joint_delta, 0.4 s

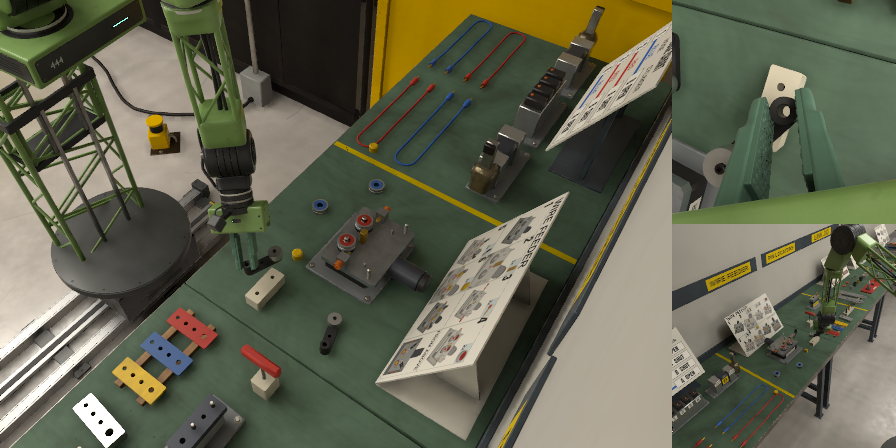R joints 10 56 118 44 -29 10, 825 -220 86, 36 -40 -84, -88 -45 -16, 19. Torso joints 870. Base. Camera 1310 -701 1040, -32 55 -77, 86 51 1

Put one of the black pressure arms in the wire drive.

R509491481248532577481 B500500500
